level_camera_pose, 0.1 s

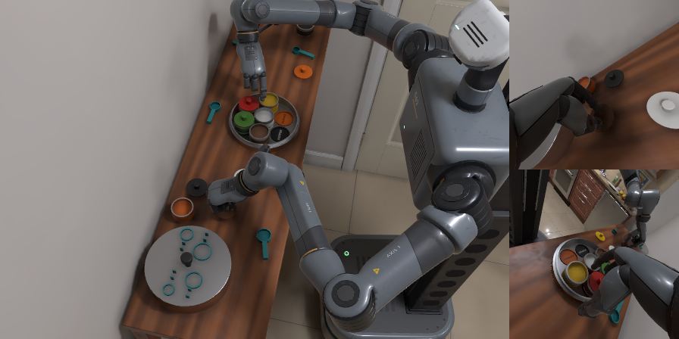R 8 1129 1058, -1 100 1, 15 1 -99, 50, tips 16 1 124, 28 91 125, 6 44 75, -13 40 66. L -75 1168 673, 0 100 -1, 100 0 -2, 1, tips 15 -33 123, 24 -58 124, 6 -44 68, -13 -40 60. Base. Camera 1209, 0 83 56, 100 0 0
R502782514499600501515501401050t500500500i500500500m500500500r500500500 L481792418500600499600500498001t500500500i500500500m500500500r500500500 B500500500

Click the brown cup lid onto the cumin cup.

R502782515499600501515501401050m500500499 L485786427500600499600500498000t504486496i499513495m500500497r500500498
